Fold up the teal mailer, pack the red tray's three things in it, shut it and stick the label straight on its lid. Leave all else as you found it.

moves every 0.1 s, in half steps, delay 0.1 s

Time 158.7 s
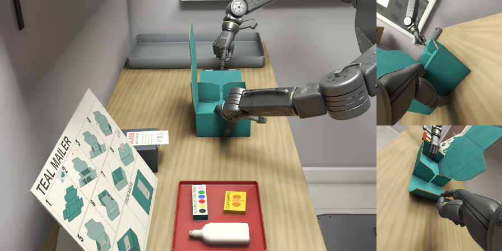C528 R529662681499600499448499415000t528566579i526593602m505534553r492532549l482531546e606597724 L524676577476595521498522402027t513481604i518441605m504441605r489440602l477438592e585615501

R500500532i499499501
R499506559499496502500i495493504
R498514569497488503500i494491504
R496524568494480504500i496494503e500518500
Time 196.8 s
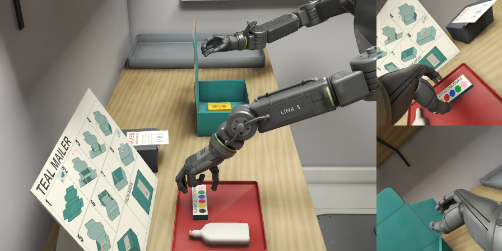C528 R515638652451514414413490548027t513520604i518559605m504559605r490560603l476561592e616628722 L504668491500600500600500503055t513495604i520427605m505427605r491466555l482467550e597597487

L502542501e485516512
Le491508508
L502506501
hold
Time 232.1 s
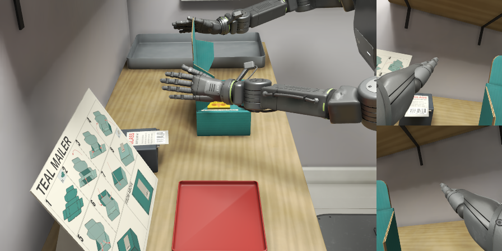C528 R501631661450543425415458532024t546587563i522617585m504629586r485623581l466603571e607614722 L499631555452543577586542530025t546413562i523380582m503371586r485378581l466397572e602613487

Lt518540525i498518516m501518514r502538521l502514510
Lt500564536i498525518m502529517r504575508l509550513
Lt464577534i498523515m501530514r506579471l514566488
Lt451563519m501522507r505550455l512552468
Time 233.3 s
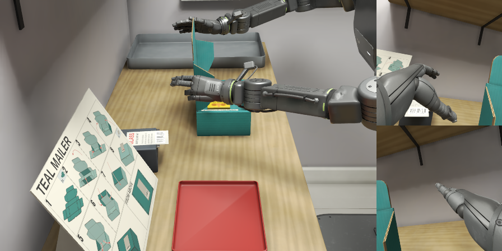C528 R501631661450543425415458532031t560575571i522613590m504623591r486613590l467600574e607614722 L499631555452543577586542530081t513511603i520410604m506410606r492467556l482468551e602613487

Rt453437521i499485508m501477508r505451457l512447468
Rt459460505m501488502r503484468l510478466
Rt478481498l505497483
Rt490492498m500498500r500499495l501500495
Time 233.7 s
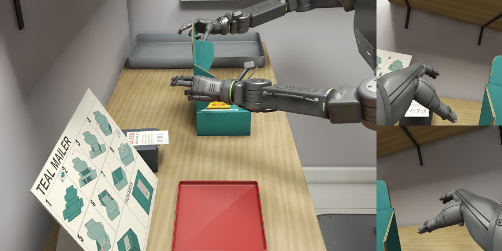C528 R501631661450543425415458532081t523498606i520591604m505592605r492534561l481533556e607614722 L499631555452543577586542530081t512511603i520410604m506410606r492467556l482467550e602613487

Rl501500498
Rl500500499
hold
hold
hold
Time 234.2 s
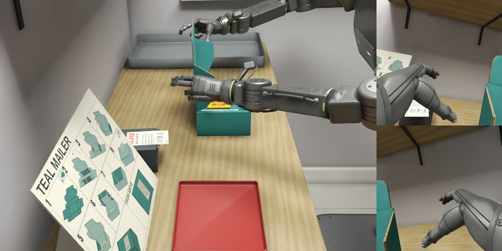C528 R501631661450543425415458532081t513490603i520590604m505590605r492533556l482532550e607614722 L499631555452543577586542530081t512511603i520410604m506410606r492467556l482467550e602613487

R489500465500496500500t500504501i500492501m500495500e469492485 L490500541500504500500t500491501i500508501m500505499e468496521
R479500432500492500500t500505501e448486472 L481500576500510500500t500490501i500509501e444488536
R484498423500486500500t500504501i500493501m500495500e449490470 L486498586499516502500i500508501m500505500e444486536
R498496436500480500500t500506500i500494500m500495500e467500478 L499496567499520502500t500493500i500506500m500506500e462488525
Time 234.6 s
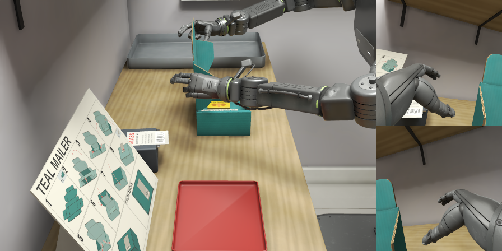C528 R499631655452543423414458530077t513494604i520582605m505585605r492533556l482532550e604613721 L498631562454543578587542528073t513502604i520419605m505414605r492467556l482467550e598613489

R513492454500478500500i500495500m500495500 L514492547499522502500t500493500i500506500m500506500
R520490465499480502500t500505500i500495500m500495500 L522490535500520500500t500493500m500505500
R521490469499480502500t500505500i500495500m500495500 L522490529500520500500t500493500i500506500m500506500
R519494475500482500500t500505500i500495500m500495500 L519494525500518500500t500493500i500506500m500505500
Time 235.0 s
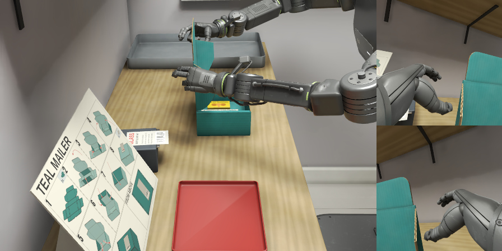C528 R500631647461543419412458520066t513499604i520576605m505580605r492533556l482532550e600613718 L499631570463543583589542518059t513495604i520425605m505421605r492467556l482467550e594611492

R518494479t500505500i500495500m500495500 L516496520500514500500t500494500i500506500m500505500
R517496480t500505500i500495500m500495500 L517498518t500495500i500505500m500505500
R519498481t500505500i500495500m500495500 L520496517t500496500i500505500m500505500
R518500483500498500500t501505500i500495500m500495500 L520498517t501496500i500505500m500505500
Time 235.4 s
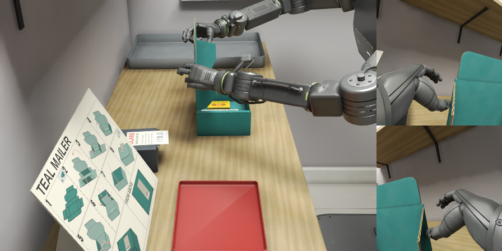C528 R503630644466543416411458515054t512506604i520570605m505573605r492533556l482532550e600614718 L502630573469543585590542511045t512487604i520432605m505427605r492467556l482467550e594613492

R516500482t501505500i500495500m500495500 L517500518i500505500m500505500
R515502482t501505500i500495500m500495500 L515502518t501497500i500505500m500505500
R513500479t501505500i500495500m500495500 L514502520t501497500i500505500m500505500
R512502477t502504500i500495500m500495500 L514502522i500504500m500505500
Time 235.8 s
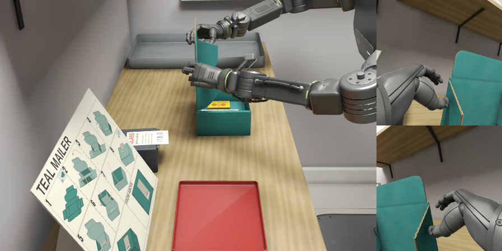C528 R505631641467543416410458514042t511511604i520564605m505567605r492533556l482532550e600613718 L504630576469543585590542511035t511483604i520438605m505433605r492467556l482467550e593612492

R511502466497500495500t502504500i500495500m500495500 L514502532500500494500t501498501i500504500m500505500
R510502457497500491500t502504500i500495500m500495500 L513502544501500490500t502498501i500504500m500504500e468462519
R506502456t502504500i500495500m500495500 L508502545501500490500t502498501i500504500m500504500e465458522
R502502463500500494500t502504500i500495500m500495500e470466483 L503502541t502497500i501500500m500504500
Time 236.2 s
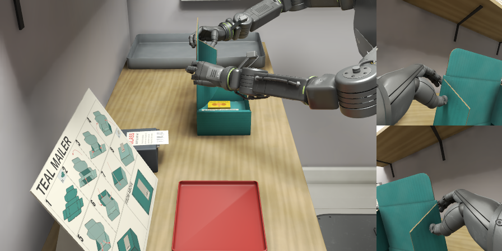C528 R507631636468543415409460514031t510516604i520558605m505561605r492533556l482532550e598611717 L506631581471543585591539511025t510479604i520443605m505439605r492467556l482467550e591609493

R498500468t502504500i500500499m500495500e472476482 L499500534t502496500i500499500m500504500
R496498473t502498500m500495500 L497498527t502501500m500504500
R496498480i500501500m500495500 L497498520m500504500
R496498486i500501500m500495500 L497498514m500504500
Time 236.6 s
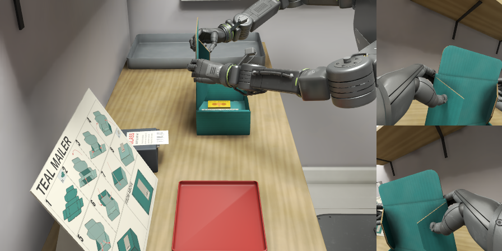C528 R506631631469543415409462514026t511518604i520558605m505556605r492533556l482532550e594607715 L506631586472544585592538511022t510477604i520441605m505443605r492467556l482467550e587605496

R496498492i500501500m500495500 L496498507m500504500
R496500494m500495500 L494498504m500505500
R495500496m500495500 L495500503i500501500m500499500
R494500498t502510499i499496499m500497498r500501499l501500499 L495500503t502492499i500504499m500502499r500500499l500500499
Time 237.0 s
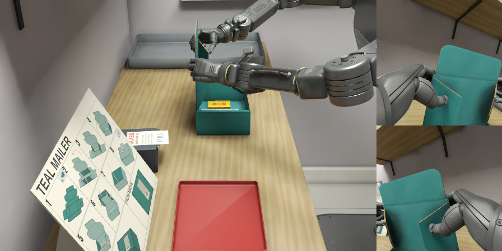C528 R505631630469544416408462514028t512515604i520559605m505550606r492533556l482532550e593606714 L505631587472544585592538511022t511480604i520442605m505448605r492467556l482467550e586605497

R494500498t502520496i499491498m500493496r500500498l501500498 L496500501r500500498l500500498
Rt503528493i499487497m499490494r500500497 L494498500i500504499m500503499
R496498501t502522493m499489494l501500498 L494498500t501493499m500504499r500500498l500500498
R496498501t501516495i499490498m499486494r500500498l501500498 Lt501492498i500504500
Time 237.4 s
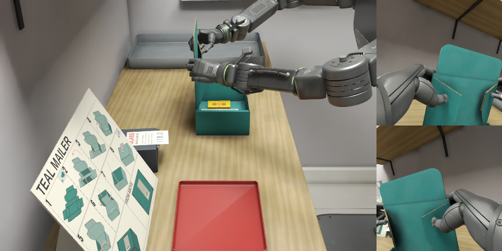C528 R504631630469544415408462514005t514531601i519551603m505546603r492533553l482533548e592607713 L504631587472544585592538511018t512477604i520445605m505449605r492467554l482467549e585605498

R496498501t499508498i499492498r500500498l501500498 L496498501t501490498m500504499r500499498l500499498e494490504
R496498501t499509497i499492498r500500498l500500498 Lt501489497i499505499m500505498
Rt499514495i499492497m501489494r500500498l500500498 L497498501t500489497i499506499m499506498r500499498
R498502499t499516494m502489494r500500498l500500498 L498500499t500489497i499506499m499506498l501500499
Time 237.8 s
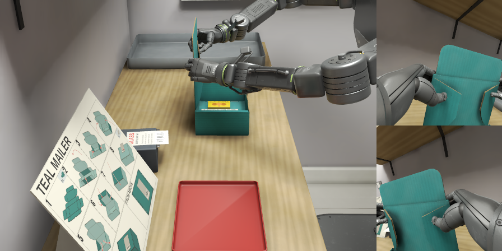C528 R504631630469544415408462514004t513529603i519548604m503543603r492533551l483533546e592607713 L503631587472544585592538511011t512472603i519447605m506451604r492466552l482466547e585604498

R498502499t499518493i499491497m501487494r500500498 Lt500490497i500506499m499506498r500499498
Rr500501498l500501499 Lt500489497i500507498m500507498l500500499
Lt500489496i499508497m500508497
Lt500489496i499508497m500508496l500499499
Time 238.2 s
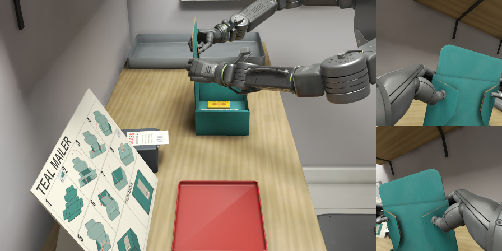C528 R503631630469544415408462514003t514529603i520547604m504542605r492534549l482533544e592607713 L502631587472544585592538511004t512468603i520449605m505454604r492465550l482466546e584604499

Lt500487495i498509497m499509496r500500499
Rt498519492m500488492r500501499l500501499 Lt500486494l500499499
Rt499510497i499496499m500494497 Lt500485494i499510497m499510495r500500499
Rt501500500i500499500m499500500r500499500l500499500 L502502501500504500500t500484493l500500499
R505500523t500499500i500501500m500501500r500499501l500499501 L502504501t501483493i499511496m501511494r500499499
R512498565t499499500i500502500m500502500 Lt501482492i498512496m501511494
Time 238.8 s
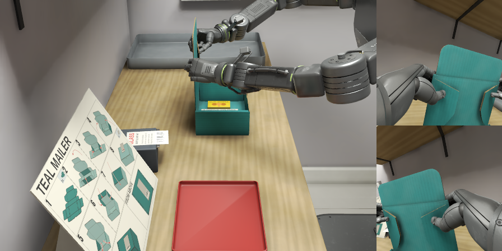C528 R503631630469544415408462514005t515528603i520548604m503543605r492534548l482534544e592607713 L503631587473544586592538510002t512467603i520450605m504455604r492465549l482465544e584604499

R521488596504494499500t499498500i500502500m500502500 L502502501498502499500t500481491r500499499l500500499
R529472601510480501500t499498500i500503500m499502500
R535460584516466501500t499497499i500503499m499503499 L506502502
R535454560518456502500t499499500i500503500m500505500r500500501l500500501e531528515 L513504500501500504500
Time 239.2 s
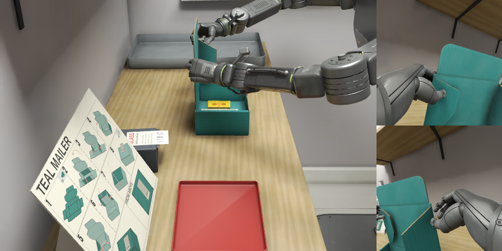C528 R506629643474546415408462508011t514525603i520551604m503545605r492534549l482533544e599609719 L503632587474544586592537509002t514468603i520451605m508455604r492464548l482465543e585604498

R532448536522454503500m501509500r500500502l500500502e508512503 L515506501
R532442517524456504500t499500501i500502501m502508500r500501504l500500503e494492498
R534432492530464506500t500499501r500500503e484466497
R532424467537478510500t500499501r500500503e482442498
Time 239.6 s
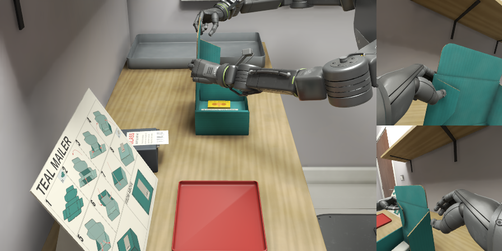C528 R512621649493556418410461481018t513524604i520554605m504554605r492534552l482533547e603611721 L504632587473543586592539509002t514467603i520451605m508454604r492464548l481465543e586605498

R531424441542494514500i500501500r500500503l501500503e480420497
R527426420543508517500 Lt497482492r499500499
R522436408542516518500
R520448401541520522500
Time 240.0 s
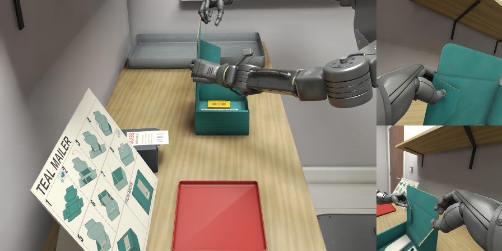C528 R516610640492573432413461469020t513523604i520555605m505556605r492534555l482533550e601600721 L504632587473543586592539509002t513467603i520451605m508454604r491464547l481465543e586606498

R519464394541522522500 L502504501
R516476389540524524500
R515486387540524524500
R512490384540524524500
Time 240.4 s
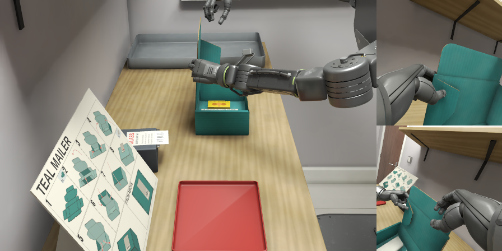C528 R519605624476585453415459469020t513523604i520556605m505556605r492534555l483533550e594587715 L504632587473543586592539509002t513467603i520451605m508455604r491464547l481465543e586606498

R512494384540524524500e418458392
R512496382540524524500e419456376
R512496401533520522500e437458386
R508498437
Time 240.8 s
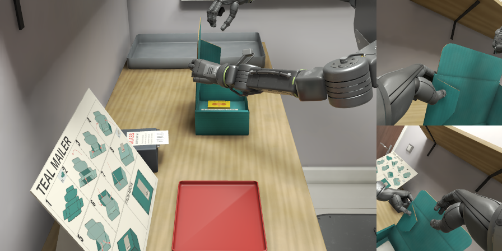C528 R520605606460589477416455470020t513523604i520556605m505556605r492534555l483533550e581581699 L504632587473543586592539509002t513467603i520451605m508454604r491464547l481465543e586606498

R505498472
hold
hold
R502500501
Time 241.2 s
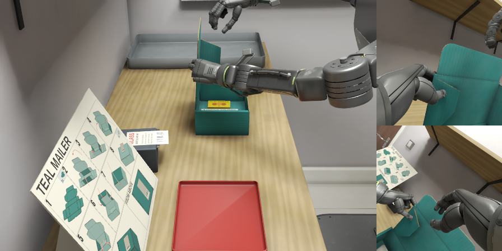C528 R521605601456588484417453470020t513523604i520556605m505556605r492534555l483533550e576577689 L504632587473543586592539509002t513467603i520451605m508454604r491464547l481465543e586606498

hold
Rt512504500i501510501m501504502r500500501
Rt532519494i502531499m501519504r500498512l500499505 Lt496482492i498510496m497512493l500499500
Rt541535481i502549489m500548499r497519539l497505524
Rt531547468i501551478m498558487r493562541l489533537
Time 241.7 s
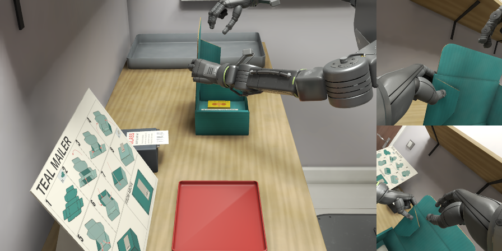C528 R521605601456588484417453470027t534532603i522575606m506567608r492532563l483532553e576577689 L504632587473543586592539509002t513467603i521451605m504455604r491464547l481465543e586606498

Rt504549462m498547482r493588512l481563520
Ri500517485m498525484r496570488l485561501
Rt490516487i500507493l496540485
Rt494506495m500507493r500509491l501511492 Lt496483492i497511495m503512493
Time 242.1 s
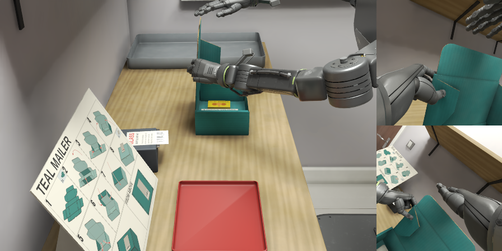C528 R521605601456588484417453470024t551584564i522618584m504623592r485617587l465594580e576577689 L504632587473543586592539509001t513467603i521451605m501455604r491464547l481465543e586606498

R500504500r500503497l501505495
R493532502t498502499m500504496l501504496
R485560501500502500500t499500501 Lt495483492m499512493
R480572502
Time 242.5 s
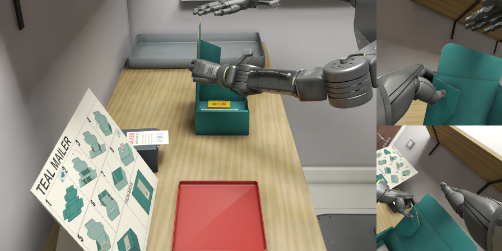C528 R520607601456588484417453470024t547588561i522621581m504629586r485622582l467603572e576578689 L504632587473543586592539509001t513467603i520451605m506455604r491464547l481465543e586606498

R482568502 Lt494483492m498511494
R489550503
R497536501e496514494
R508524501e498510499
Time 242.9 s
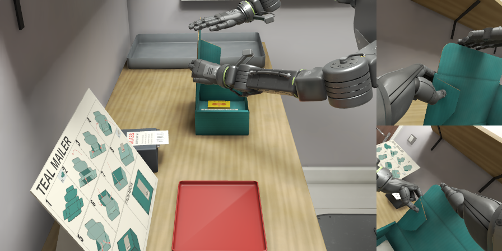C528 R517617601456588484417453471025t547587562i522621581m504629586r485622582l467603571e574585689 L504632587473543586592539509002t513467603i520451604m508455604r491464547l481465543e586606498

R517516499i500499501e499504497
R525514500i500499501
R532516500i500498502l500499501
R538520500i500497503
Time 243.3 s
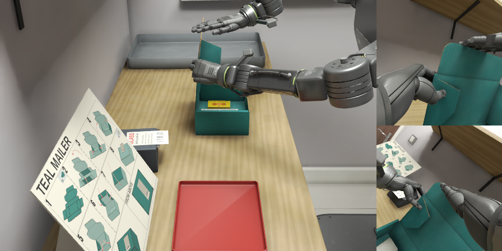C528 R519619601455588484417452471026t547587562i522623579m504629585r485622582l467604570e574586689 L505632587473543586592539509002t513467603i520452604m507455604r491464547l481465543e586606498

R542526499i501497503l500498503 Lt492483492i499509497
R547532499i501497504
R547540499501500496500i501497503
R545550498i501497504l499497503
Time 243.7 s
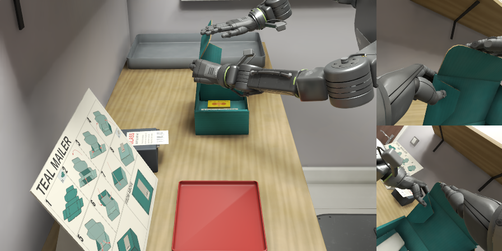C528 R526622600454587484418451471027t547587562i522623578m503630584r485623581l467606569e574588690 L505632587473543586592539509002t513468603i520452605m507455604r491464547l481465543e586606498

R540558499i501496505e496526494
R534566499r501499501l499497504e496532494
R527570496i500496505m500499501l500496504e494536492
R518564485501500490500e489528477
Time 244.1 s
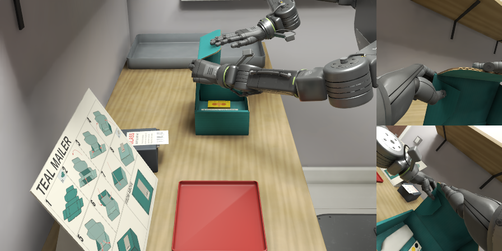C528 R533630600454587485418451471025t547587562i523621581m503629585r485622582l466603572e574592689 L504632587473543586592539509002t513468603i520452605m507455604r491464547l481465543e586606498

R511552472503500484500l500498501e484518465
R504540474506500481500i500497503r499500500l500498501e486508468
R502532482507498479500
R500522494l501500500
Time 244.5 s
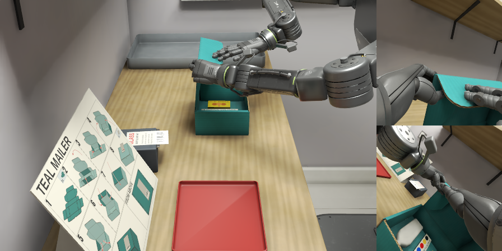C528 R534638597459590486415457471025t547587562i522619583m502630584r484623580l466601573e572595685 L505632587473543586592539509002t513468603i520452605m507455604r491464547l481465543e586606498

R501514498m502498503
Ri500502498m503497504r502498503l501501499
Rm503496505r502497504
R500504500501500496500i500502498m504495506l500501500
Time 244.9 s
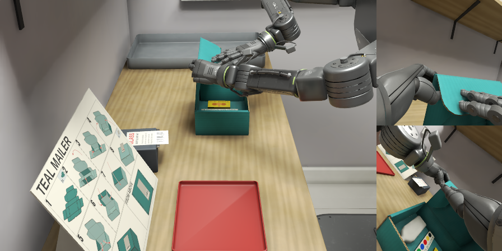C528 R534640596463592487413461470025t547587562i522619583m502632582r484624580l467601573e571596684 L504632587473543586592539509002t513468603i520452605m507455604r491464547l481465543e586606498

Ri500501499r502498502
Rm503495505r502498502l500501500
Rm502495505r502497503l500501499
R513504500503498492500m502495505r502496504 L510502501499500504500
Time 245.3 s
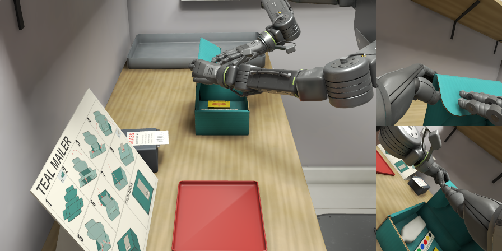C528 R534640596463592487413461470026t547587562i522620582m504631583r485623580l467603572e571596684 L505632587473543586592539509002t513468603i520452605m507455604r491464547l481465543e586606498

R534506501504498487500e499486496 L525504500497502508500
R557512500507498479500m502495505r501497504e497466489 L542508499497502514500
R574520500508500475500m501495506e496446482 L558512498498502518500
R578526499509500473500m500495506r500497503e496432467 L568518500499500523500t493482492i498507497m497512493
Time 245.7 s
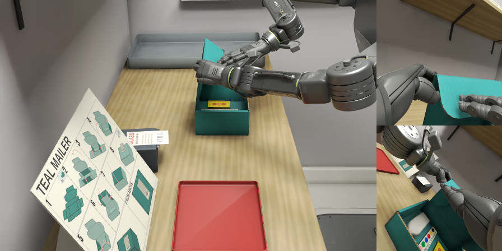C528 R538641596468594489411466469025t547587562i522620582m505629585r486621582l467603572e571594683 L507632587472543586591542508002t513468603i520452605m507455604r491464547l481465543e587607496

R578534499510500472500m499495506r500498502e497432465 L571526501499500523500
R571542501513500468500m499496504e497438459 L569534502499500523500
R565548501513500467500r499502498e497450459 L565542503499500523500t496483492m501514491
R554554501511500466500m499496504e498462457 L560550503499500523500
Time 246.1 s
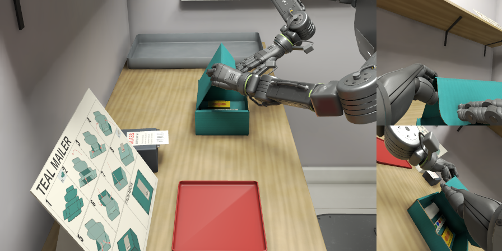C528 R552647596482598494407481467025t547587562i522620582m505628586r486619585l467603572e570584678 L519636587467540585584554508001t507467603i519454604m502454605r491464547l481465543e593612493

R546558503512500464500m498497504r499502498e497476465 L554556503498500525500t501483493
R535558503511502466500m498497503e495494471 L547556503498500525500
R525552502510502470500m498499501 L541550503497500522500t504483493i500502499
R516544501508502477500m498501499r499501499 L533542503498500518500
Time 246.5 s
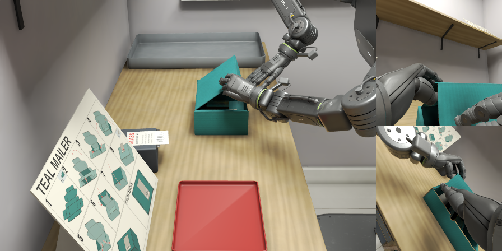C528 R560656596500600500406500467023t547587562i522620582m504625590r486621583l467603572e570579672 L527644587461536585576565507000t504468602i519457603m504454604r491464547l481465543e597619492

R510536501506500483500m500504496 L524534504497500514500t506482493m500516491
R513506511504500489500 L518526504
R523462525m501501498 L511514504499500504500
R526418542m500501498r499501498e528438554 L508508503t507481492i499502500m498518490
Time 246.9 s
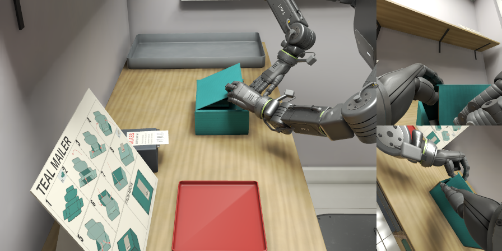C528 R562660597509600503406509467024t547587562i522620582m504627588r486621583l467603572e569582670 L530650587458533585570571507000t505468603i519457603m506453605r491464547l481465543e598623492

R523392558m499503497e543422572
R506396570497494501500m500502498
R484418579492482504500e562476629 Lt508480492m498519489
R466450583487470508500
